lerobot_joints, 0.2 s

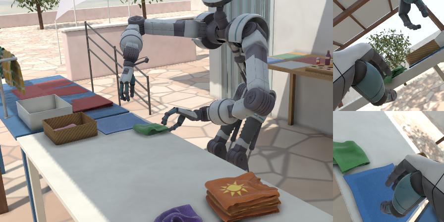R joints 125 52 -111 115 70 -47 37, 688 -136 148, -6 -4 -100, 82 57 -8, 40, tips 21 28 153, 30 88 154, 6 88 154. L joints 70 45 -106 122 -60 -90 107, 569 76 1, 84 -5 -55, -55 4 -84, 38, tips 21 -29 154, 29 -87 155, 6 -87 154. Torso joints 453. Base. Camera 1637 1887 747, -48 -82 -30, -85 52 -5
{"right_j1.pos": 125.2, "right_j2.pos": 52.1, "right_j3.pos": -111.4, "right_j4.pos": 114.8, "right_j5.pos": 70.0, "right_j6.pos": -46.9, "right_j7.pos": 36.6, "right_grip.pos": 34, "right_thumb_x.pos": 21.1, "right_thumb_y.pos": 27.6, "right_thumb_z.pos": 153.1, "right_index_x.pos": 29.7, "right_index_y.pos": 88.3, "right_index_z.pos": 154.3, "right_middle_x.pos": 5.6, "right_middle_y.pos": 88.3, "right_middle_z.pos": 154.3, "left_j1.pos": 70.0, "left_j2.pos": 44.8, "left_j3.pos": -105.8, "left_j4.pos": 122.3, "left_j5.pos": -60.2, "left_j6.pos": -89.7, "left_j7.pos": 107.2, "left_grip.pos": 32, "left_thumb_x.pos": 21.3, "left_thumb_y.pos": -28.7, "left_thumb_z.pos": 153.5, "left_index_x.pos": 29.4, "left_index_y.pos": -87.3, "left_index_z.pos": 154.5, "left_middle_x.pos": 5.6, "left_middle_y.pos": -87.5, "left_middle_z.pos": 154.2, "t1.pos": 452.7, "forward.pos": 0.0, "left.pos": 0.0, "turn_left.pos": 0.0}

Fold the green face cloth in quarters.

{"right_j1.pos": 125.2, "right_j2.pos": 52.1, "right_j3.pos": -111.4, "right_j4.pos": 114.8, "right_j5.pos": 70.0, "right_j6.pos": -46.9, "right_j7.pos": 36.6, "right_grip.pos": 34, "right_thumb_x.pos": 21.4, "right_thumb_y.pos": 28.2, "right_thumb_z.pos": 153.1, "right_index_x.pos": 29.6, "right_index_y.pos": 87.9, "right_index_z.pos": 154.2, "right_middle_x.pos": 5.6, "right_middle_y.pos": 87.9, "right_middle_z.pos": 154.2, "left_j1.pos": 69.9, "left_j2.pos": 44.6, "left_j3.pos": -105.3, "left_j4.pos": 121.2, "left_j5.pos": -61.2, "left_j6.pos": -89.9, "left_j7.pos": 107.8, "left_grip.pos": 38, "left_thumb_x.pos": 21.4, "left_thumb_y.pos": -25.7, "left_thumb_z.pos": 153.5, "left_index_x.pos": 29.4, "left_index_y.pos": -90.0, "left_index_z.pos": 154.5, "left_middle_x.pos": 5.6, "left_middle_y.pos": -90.1, "left_middle_z.pos": 154.1, "t1.pos": 452.7, "forward.pos": 0.1, "left.pos": 0.0, "turn_left.pos": 0.0}
